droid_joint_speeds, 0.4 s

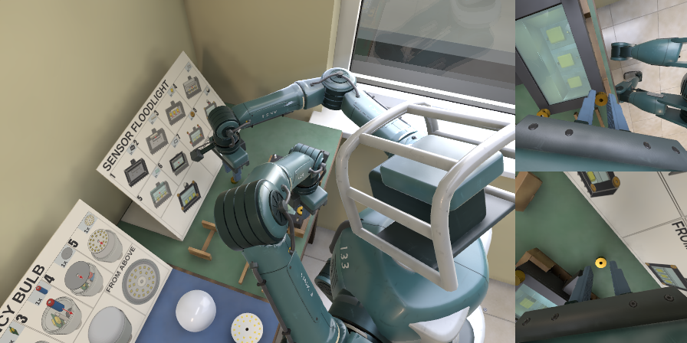R joints 91 27 -88 85 -89 92 -14, 511 -111 827, 0 0 -100, 95 -31 0, 30. L joints 142 -11 -119 107 -38 50 157, 281 -87 861, 0 0 -100, -96 29 0, 21. Torso joints 243. Base. Camera 77 351 1721, 34 -46 -82, -84 -54 -5

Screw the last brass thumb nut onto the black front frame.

[-0.12, 0.00, -0.06, 0.00, -0.09, -0.12, 0.00, 0.72, 0.00, 0.00, 0.00, 0.00, 0.00, 0.00, 0.00, 0.84, 0.000, 0.000, 0.000, 0.000]
